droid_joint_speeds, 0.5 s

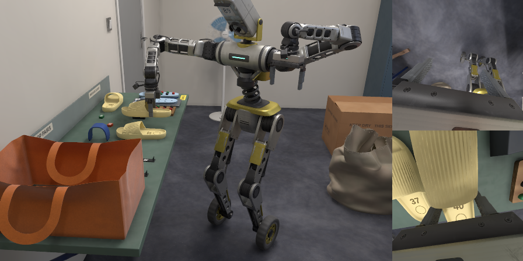R joints 106 64 -123 107 -89 70 -85, 409 -319 879, 0 1 -100, -81 -59 0, 70. L joints 8 115 14 119 123 -96 33, 300 350 1122, 0 0 -100, 0 -100 0, 110. Torso joints 404. Base. Camera 1581 950 1486, -71 -59 -38, -64 77 0

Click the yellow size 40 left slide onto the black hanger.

[0.15, 0.06, 0.12, 0.05, 0.11, 0.23, -0.03, 0.50, 0.00, 0.00, 0.00, 0.00, 0.00, 0.00, 0.00, 0.00, 0.001, 0.000, 0.000, 0.000]
